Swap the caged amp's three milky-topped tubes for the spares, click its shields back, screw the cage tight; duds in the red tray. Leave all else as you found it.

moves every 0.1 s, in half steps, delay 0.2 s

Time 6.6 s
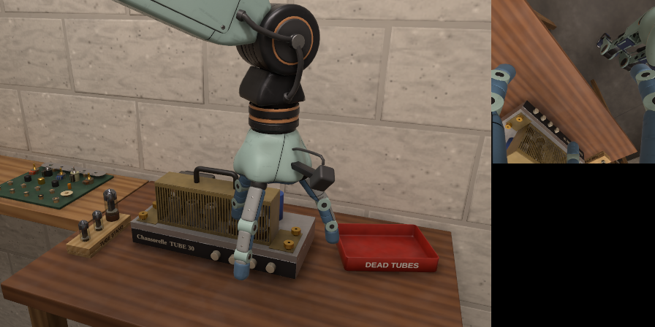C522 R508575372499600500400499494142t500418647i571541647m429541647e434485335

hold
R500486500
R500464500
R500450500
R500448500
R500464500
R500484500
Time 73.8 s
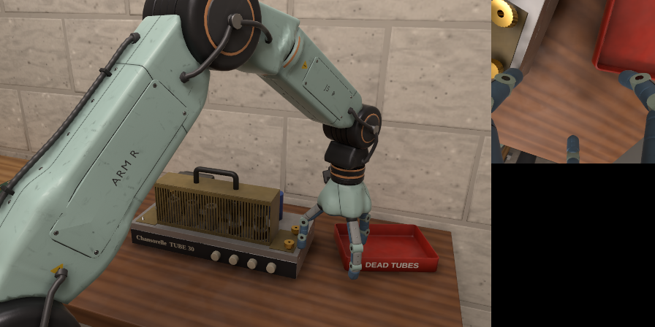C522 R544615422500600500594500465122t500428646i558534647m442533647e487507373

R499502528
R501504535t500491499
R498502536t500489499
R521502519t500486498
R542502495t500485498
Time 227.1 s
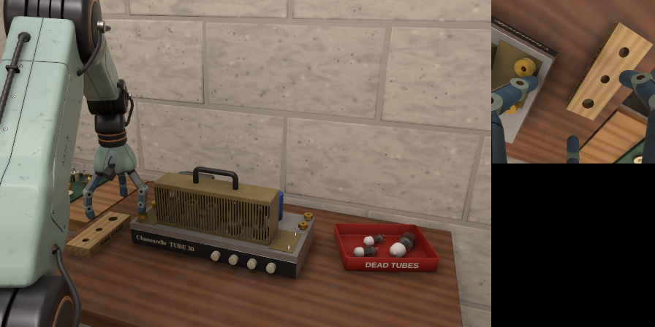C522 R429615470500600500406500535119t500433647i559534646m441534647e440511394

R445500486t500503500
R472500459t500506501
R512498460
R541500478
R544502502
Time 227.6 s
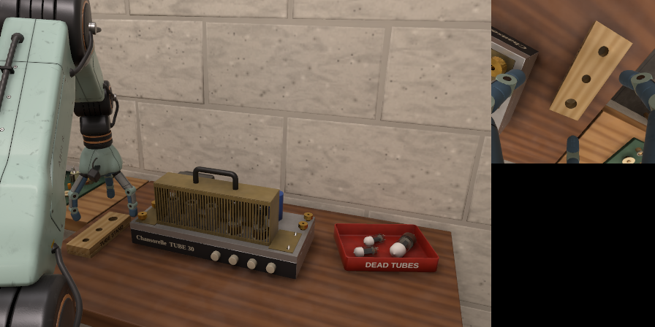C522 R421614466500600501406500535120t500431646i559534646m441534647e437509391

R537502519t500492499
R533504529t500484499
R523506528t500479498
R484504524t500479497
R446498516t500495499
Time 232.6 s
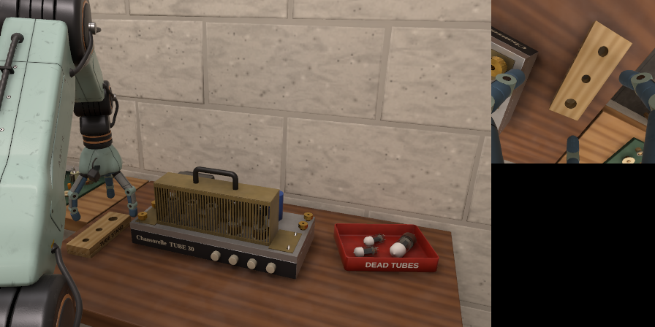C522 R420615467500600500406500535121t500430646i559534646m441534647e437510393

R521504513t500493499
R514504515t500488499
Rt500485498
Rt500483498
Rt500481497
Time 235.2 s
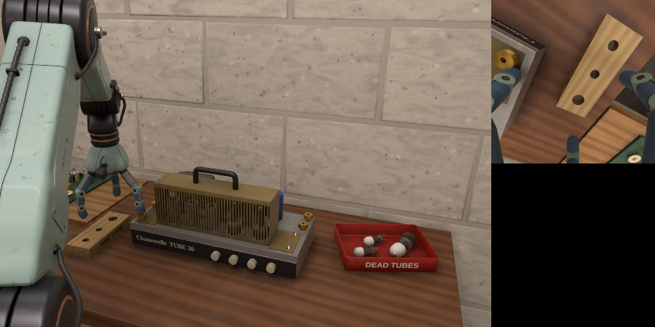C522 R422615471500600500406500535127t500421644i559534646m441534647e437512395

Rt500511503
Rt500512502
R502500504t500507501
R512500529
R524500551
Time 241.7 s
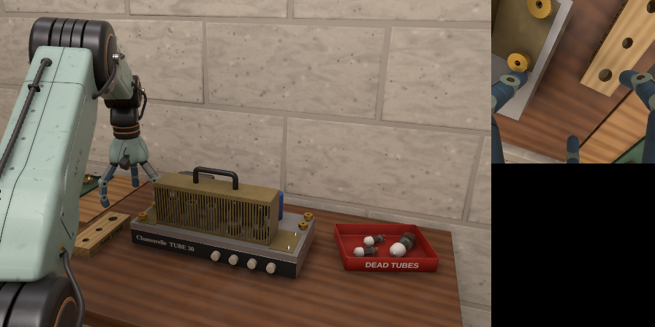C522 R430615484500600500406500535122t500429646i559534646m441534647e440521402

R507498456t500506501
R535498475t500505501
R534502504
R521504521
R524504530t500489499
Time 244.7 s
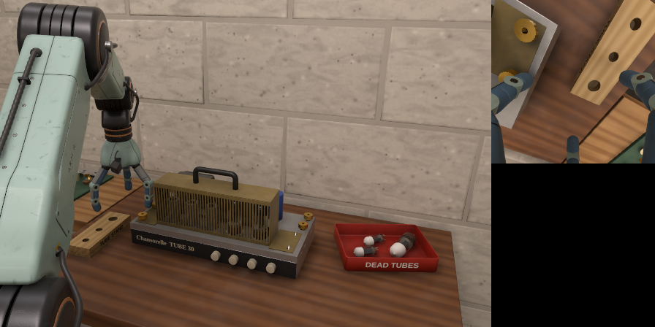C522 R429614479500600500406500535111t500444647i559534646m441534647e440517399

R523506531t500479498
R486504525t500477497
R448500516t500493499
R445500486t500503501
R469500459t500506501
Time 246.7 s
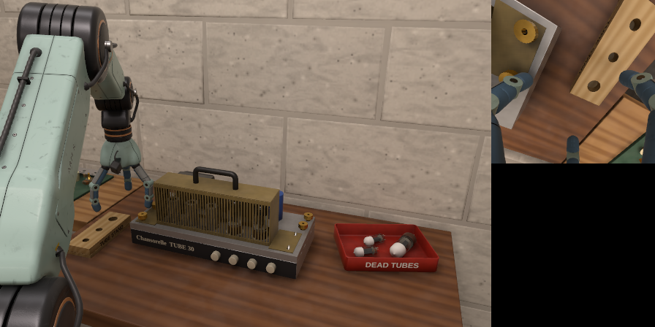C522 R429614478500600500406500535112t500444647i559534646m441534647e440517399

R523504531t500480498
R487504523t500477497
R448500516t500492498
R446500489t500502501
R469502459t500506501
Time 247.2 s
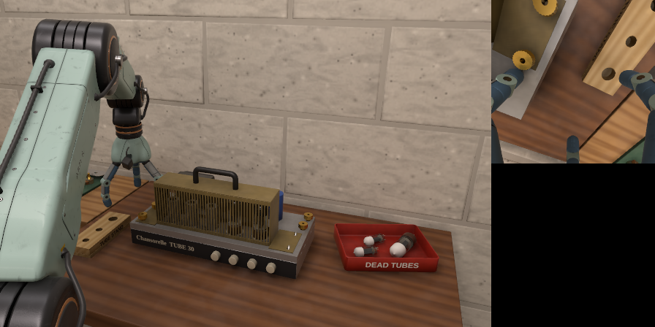C522 R429614485500600500406500535124t500425645i559534646m441534647e439523403

R512500460t500505501
R541498475
R544500502
R538502520
R533504529t500485499
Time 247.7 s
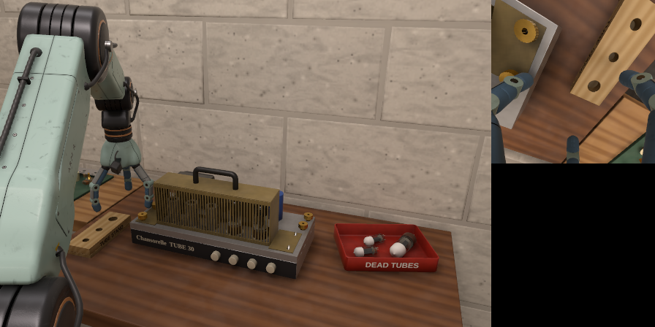C522 R429614478500600501406500535113t500442647i559534646m441534647e440516399

R523506531t500479498
R487504526t500476497
R448500516t500490498
R445500486t500502500
R469500459t500506501
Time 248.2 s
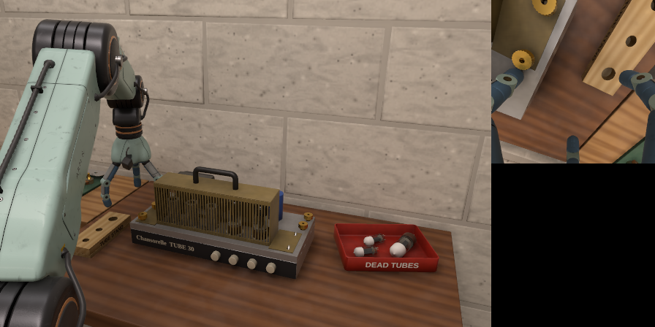C522 R430615485500600500406500535124t500426645i559534646m441534647e441522403

R512498460t500506501
R543498476
R544502502
R538504520t500492499
R533504532t500485499
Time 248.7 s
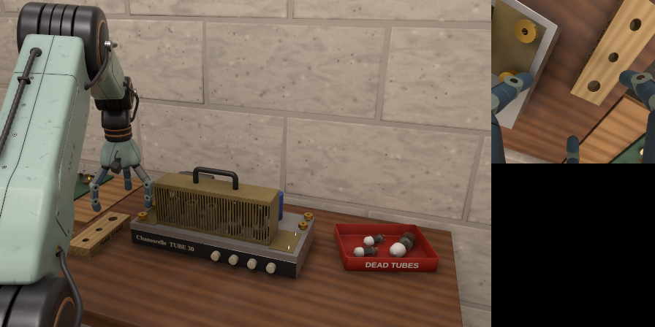C522 R429614478500600500406500535112t500444647i559534646m441534647e440516399

R525504533t500480498
R489504528t500476498
R450500517t500488498
R446500489t500502500
R471500461t500506501
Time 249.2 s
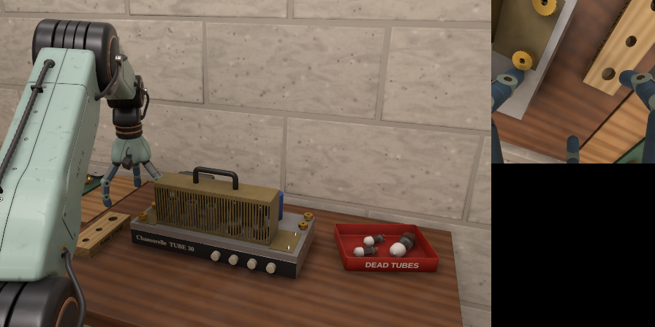C522 R430615485500600500406500535124t500426646i559534646m441534647e441522403

R512498460t500506501
R540500476
R535502499
R521504513t500493499
R514502515t500487499
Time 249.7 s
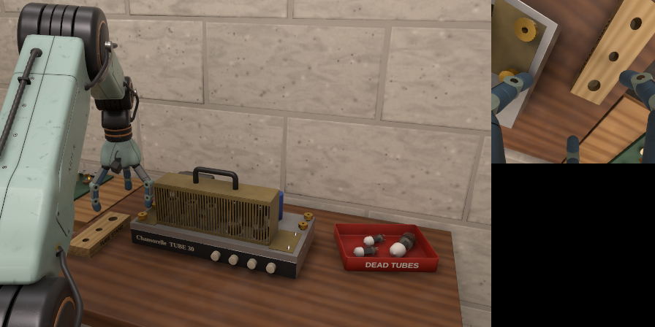C522 R429614478500600501406500535113t500441647i559534646m441534647e440517399

Rt500485498
Rt500483498
Rt500481497
R511504502t500479496
R519504503t500477496
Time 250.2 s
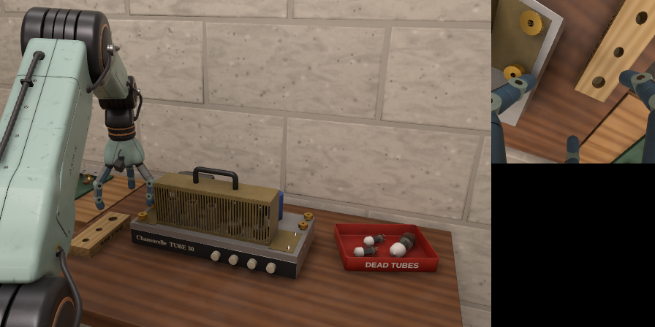C522 R429614480500600500407500536113t500442648i559534646m441534647e440518400

R527504506t500475495
R532504515t500473494
R527504527t500470493
R486504533t500467492
R436502526t500481494
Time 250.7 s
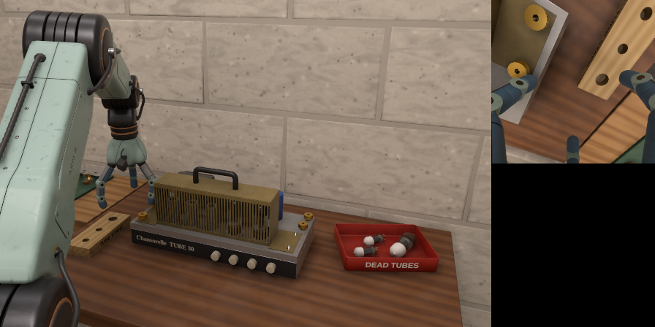C522 R431614482500600500407500536113t500442648i559534646m441534647e441519401

R432500493t500509503
R466500457t500517506
R524498452t500516505
R561498471
R556500497
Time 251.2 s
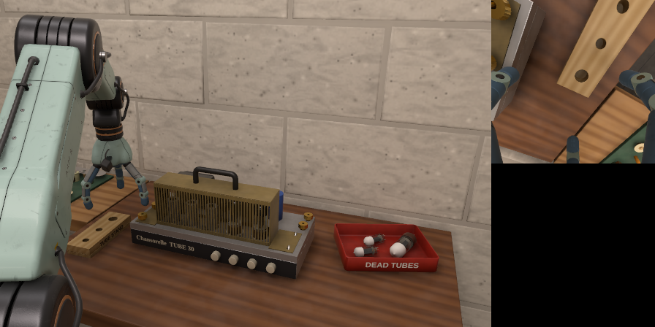C522 R424615479500600501406500535122t500428646i559534646m441534647e438518400

R541502517
R527504524t500486498
R515504522t500480498
R494506516t500476497
R477504514t500474496
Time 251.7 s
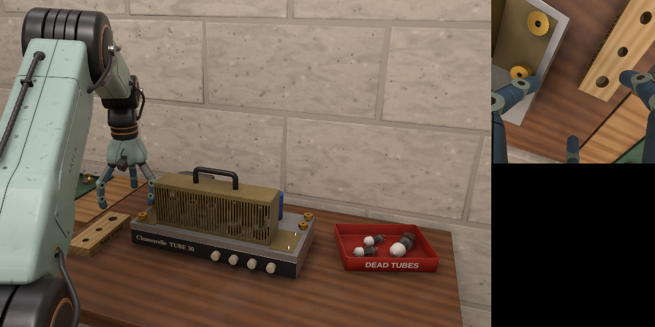C522 R431614481500600500407500536110t500447648i559534646m441534647e441519400

R471500512t500478495
R475500510t500485496
R485498505
Rt500501501
R499500501t500509503
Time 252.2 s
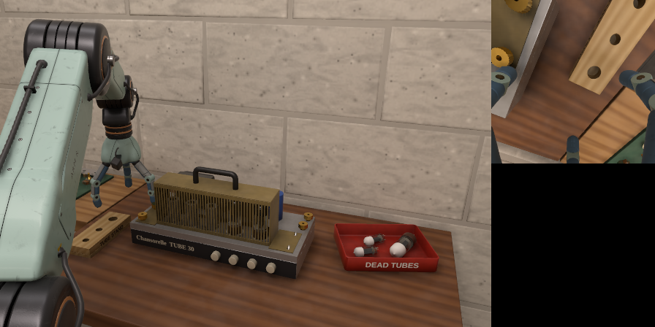C522 R426615484500600500406500535128t500419643i559534646m441534647e438522403

Rt500512503
R500494500t500512502i494496500m505497500
R508462497500508500500t500513501i489493500m510494500
R519430493500522500500t500510500i489493500m510494500
R542414486500546500500t500508500i489494500m510494500
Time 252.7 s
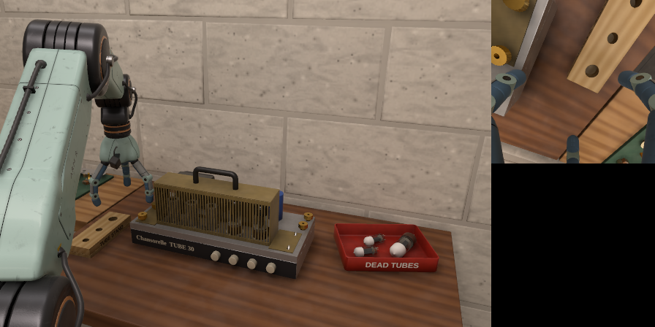C522 R426611484500600500407500537111t500435647i554531646m446531647e438521402

R561418479500566500500t500506500i489494500m511494500
R571434477499576501500t500506500i489494500m511494500
R572450479499578501500t500507500i489494500m511494500
R571464477499578499500t500509500i490494500m511494500
R571470477499580499500t500509500i490494500m511494500
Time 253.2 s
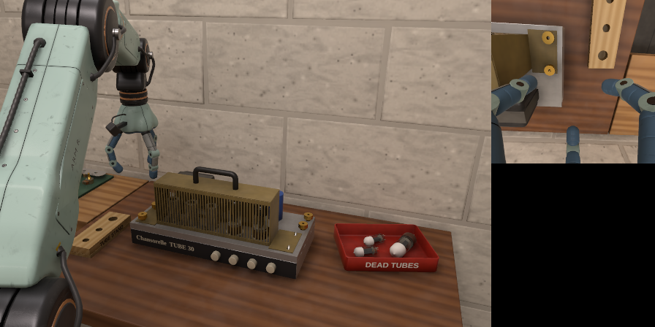C522 R440593480499600501437499578081t500445647i539523646m460523647e444512395

R572476476500580500500t500512500i490494500m511494500
R574480477500578500500t500512500i490494500m511494500
R572484479499578501500t500512500i490494500m510494500
R572486479499578501500t500512500i496498500m505497500
R571488477499578499500t500512500i496498500m504498500
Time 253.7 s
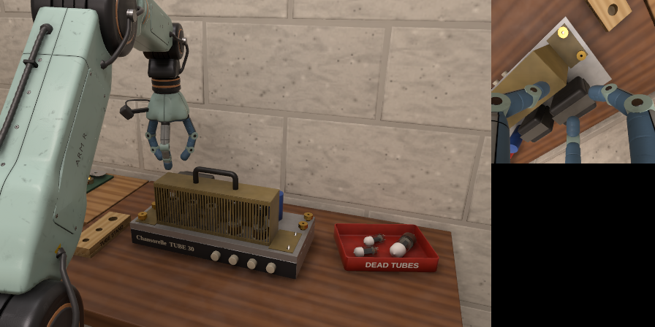C522 R460586474500600500507500600047t500462647i524514646m476514647e451506388

R571488477499580499500t500509500i499500500m501499500
R571490477500578500500t500509497i485491494m515491494
R571492477500578500500t500504500i499499500m501499500
R571494477500580500500t500512495i487492493m514492492
R571496477500578500500t500500501i506503502m494504502
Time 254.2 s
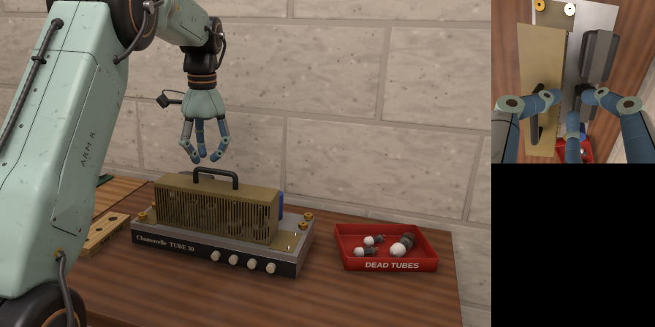C522 R479583468500600500573500569020t500478645i514508644m486508645e459504384

R572498479500578500500i505503503
R572500479500580500500t500495503
R571502477499580499500
R571506477499578499500
R572510479500578500500
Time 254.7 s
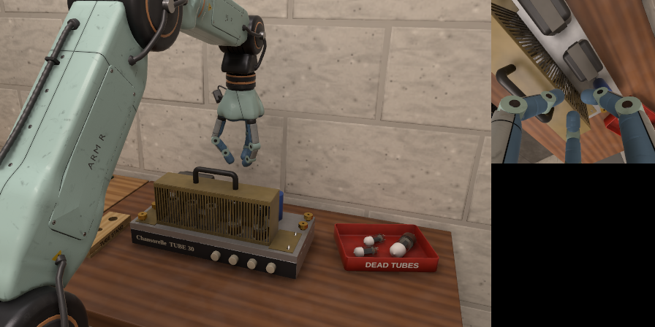C522 R501582461500600500600500494026t500479646i518510647m482511646e467504382

R572514479500578500500
R574522477500580500500
R571532477501578499500
R571552477500578497500
R564572479499572499500
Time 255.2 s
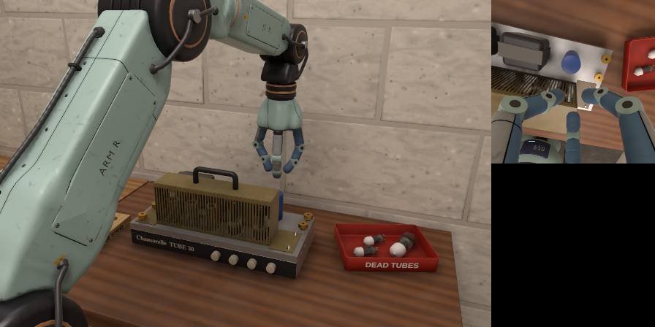C522 R520587455499600500569501428026t500479647i518510647m482511646e476507382

R543588488500548500500
R521590495500522500500
R507558498500508500500
R500518500501502499500
R499500499
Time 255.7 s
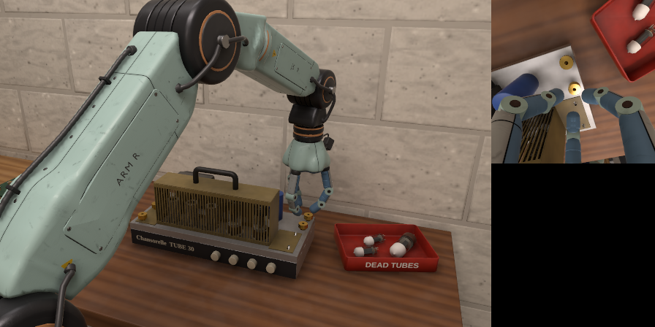C522 R530607452499600499537500407026t500479647i518510647m482511646e482514385

hold
R500504500
R501520499
R501534499
R501536499
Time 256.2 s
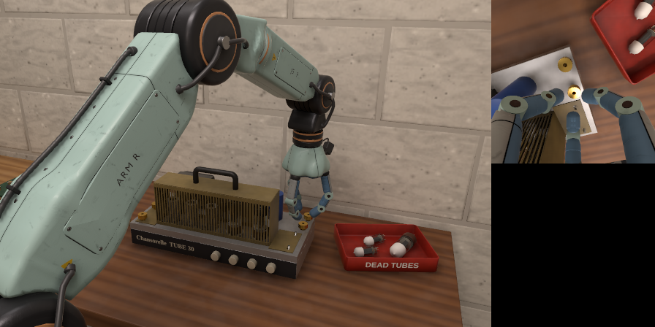C522 R530608451500600500537500407026t500479647i518510647m482511646e483514385

R500528500
R500516500
hold
hold
Rt500505500i495497500m503498501
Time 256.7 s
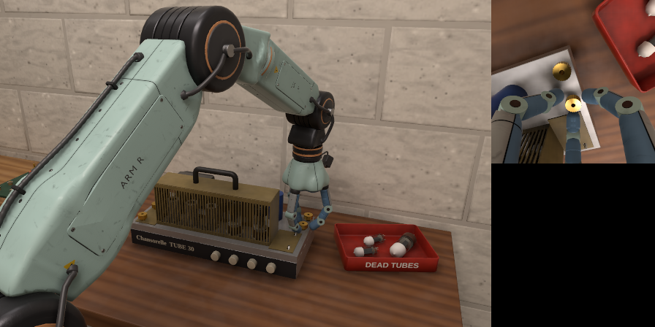C522 R530615451500600500537500407026t500479647i518510647m482511646e484517387

hold
Rt500505500i495497500m504498500
Rt500505500i495497500m505497500
Rt500501500i499499500m505497500
Rt500504498i494497497m505497497
Rt500510495i486492492m512493493
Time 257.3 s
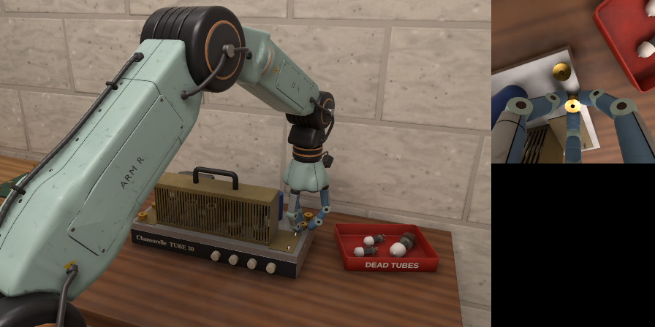C522 R530615451500600500537500407017t500484647i514508648m485509647e484517387

Rt500515492i481489487m517490488
R500496497t500512494i485492491m514492492
R501474490
R499452480
R481460470i485492491m514492492
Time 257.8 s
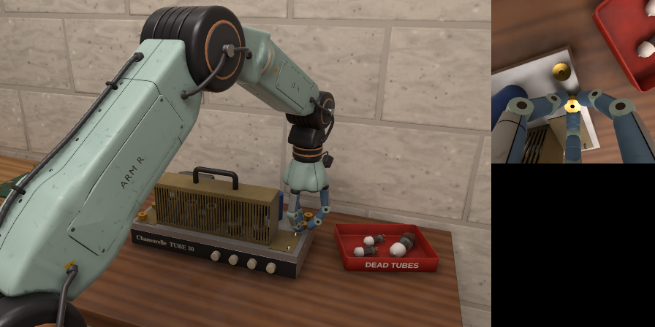C522 R530615451500600500537500407014t500485646i512507646m487508646e484516386

R467482465
R475496477
R491500492
hold
hold
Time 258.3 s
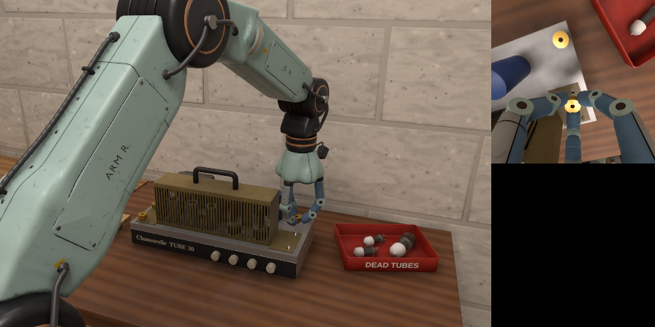C522 R526608444500600500537500407014t500485646i512507647m487508646e479508380

hold
R500518500
R500534500
R501532501
R500518500
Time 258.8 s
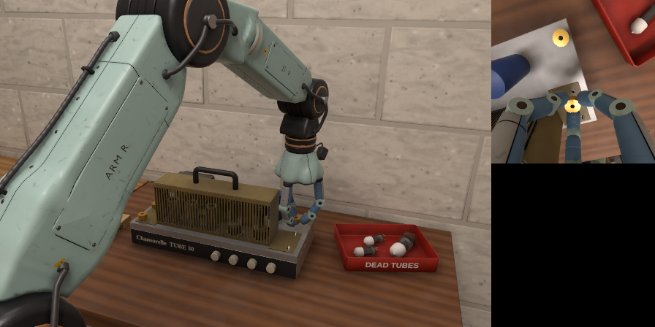C522 R526610444500600500537500407014t500485646i512507647m487508646e480509381

R500508500
hold
hold
Rt500513494i483490490m515490491
Rt500513493i483490489
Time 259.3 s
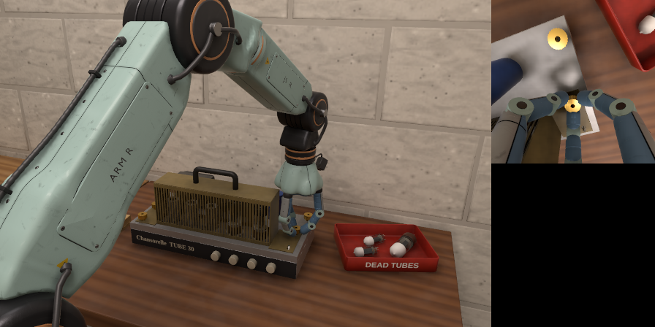C522 R526614444500600500537500407014t500485646i513507647m487508646e480510382

Rt500514493i481490489m516489490
Rt500507497i490495495m509495496
Rt500499500i500500501m501500500
Rt500498500i502501500m498501500
Rt500496500i503502500m496502500
Rt500495500i505503499m495502500
Rm497502500
Rt500498500
Ri501501500
R500486503
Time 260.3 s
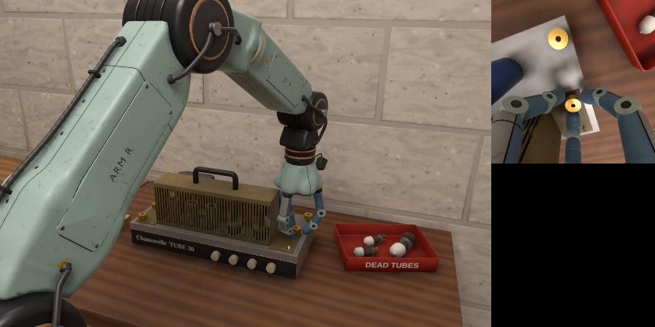C522 R526614444500600500537500407025t500479647i518510647m482511647e480510382

R503460508
R511446523500510500500
R519450541500528500500
R524464554500544500500
R527478556500556500500
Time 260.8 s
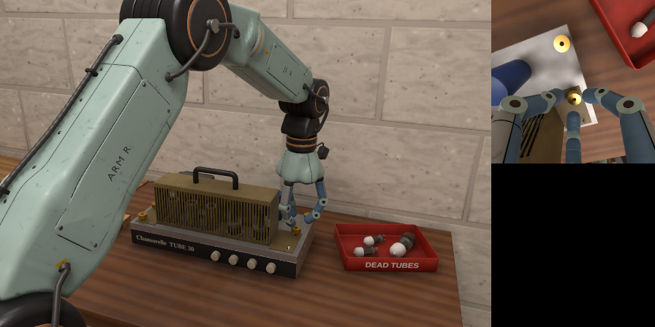C522 R527607447500600500535500406027t500479647i519511647m482511647e480510382

R524502551500548500500
R518532540
R511540526
hold
R501504501
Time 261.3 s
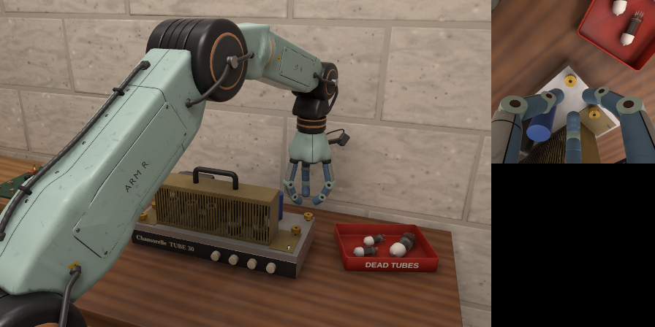C522 R533605460500600499498499400027t500479647i519511647m482511647e485522390

hold
hold
R503520500
R503538500
R503540500
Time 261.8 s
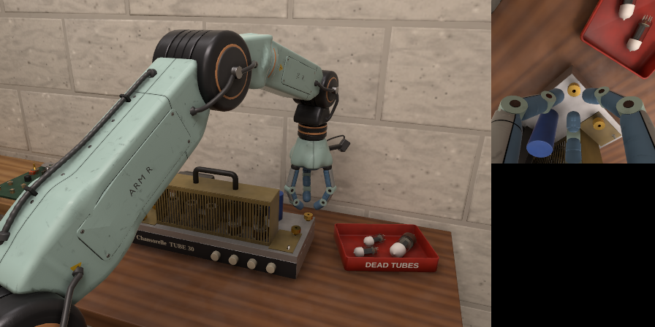C522 R534608461500600500498500400027t500479647i519511647m482511647e486524392

R503530500
R501516499500502500500
R500506500
hold
hold
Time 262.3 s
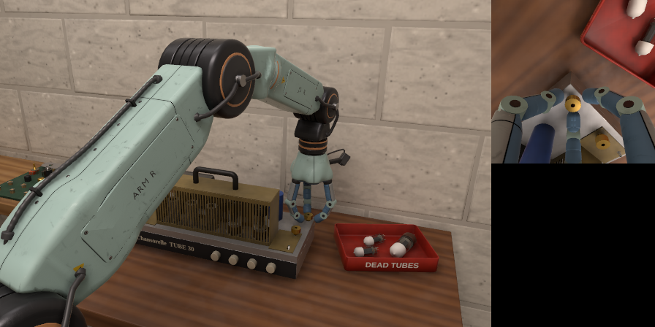C522 R535615461500600500498500400027t500479647i519511647m482511647e487527393

Rt500505500i495497500m504497500
hold
Rt500505500m504497500
Rt500505500i495497500m505497500
Rt500501500i499500500m505497500
R500500500t500504498i494497497m505497497
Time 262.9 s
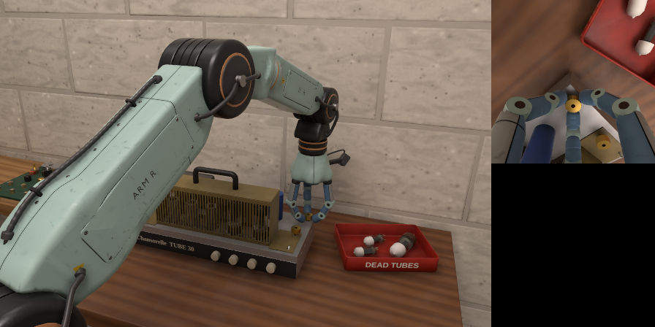C522 R535616461500600500498500400018t500483647i515508647m485509647e487527393

Rt500510495i487492492m512493492
Rt500516491i480489487m519489487
R500496497i480489487m519489487
R501474487
R501454469m518489488
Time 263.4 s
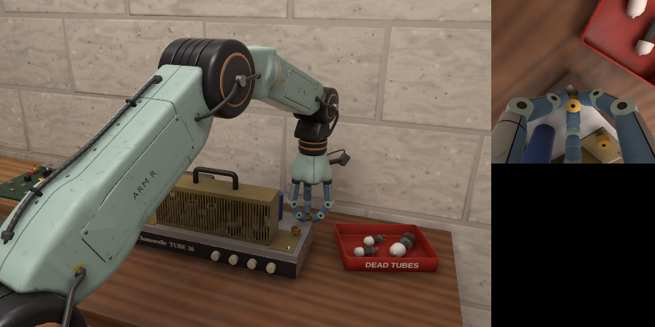C522 R535616461500600500498500400014t500485646i513507646m487507646e487527393

R491460435
R478480408
R462494399
R452498406
R450500426
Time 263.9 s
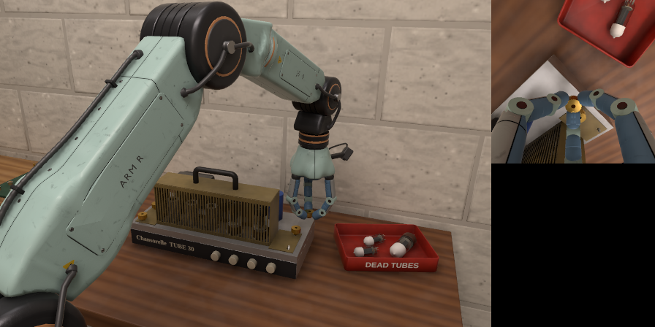C522 R532608449500600500498500400013t500485646i513507646m488508646e483513384

R455500449
R472500475
R490500491
hold
R501500501
